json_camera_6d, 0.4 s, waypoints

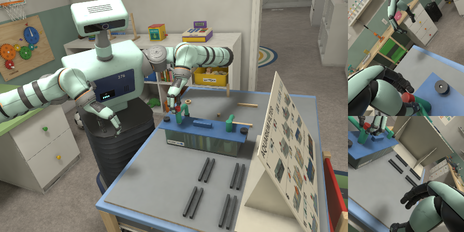R -207 51 809, 11 84 53, 88 17 -45, 37, tips 12 14 104, 20 64 105, 5 64 105. L 8 -26 916, 12 86 49, 46 -48 74, 19, tips 13 -22 104, 20 -51 105, 4 -56 105. Base. Camera 1364, -11 -84 -52
{"right": {"position": [-0.207, 0.051, 0.809], "rotation": [0.470, -0.509, 0.721, 0.876, 0.171, -0.451], "gripper": 0.037, "thumb": [0.012, 0.014, 0.104], "index": [0.020, 0.064, 0.105], "middle": [0.005, 0.064, 0.105]}, "left": {"position": [0.008, -0.026, 0.916], "rotation": [-0.878, -0.132, 0.459, 0.461, -0.485, 0.743], "gripper": 0.019, "thumb": [0.013, -0.022, 0.104], "index": [0.020, -0.051, 0.105], "middle": [0.004, -0.056, 0.105]}, "base": [0.000, 0.000, 0.000]}

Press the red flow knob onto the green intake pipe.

{"right": {"position": [-0.207, 0.051, 0.809], "rotation": [0.470, -0.509, 0.721, 0.876, 0.170, -0.451], "gripper": 0.037, "thumb": [0.012, 0.014, 0.104], "index": [0.020, 0.064, 0.105], "middle": [0.005, 0.065, 0.105]}, "left": {"position": [0.008, -0.026, 0.916], "rotation": [-0.878, -0.132, 0.459, 0.462, -0.484, 0.743], "gripper": 0.034, "thumb": [0.013, -0.015, 0.104], "index": [0.020, -0.061, 0.105], "middle": [0.005, -0.062, 0.105]}, "base": [0.000, 0.000, 0.000]}
